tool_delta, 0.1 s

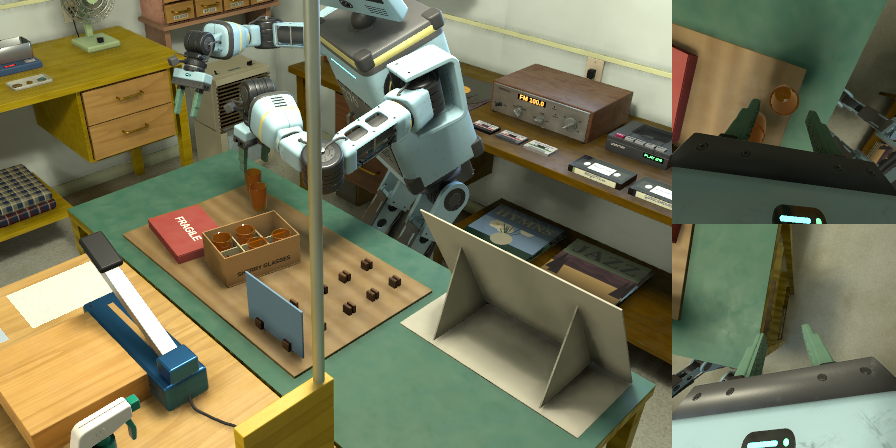R -454 835 1969, -22 87 -45, -90 0 44, 50. L -221 855 1679, -12 99 12, 68 -1 73, 65. Base. Camera 966, 0 53 85, 100 0 0

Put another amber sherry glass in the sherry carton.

R500500500500500500500 L498499522500500500500 B500500500
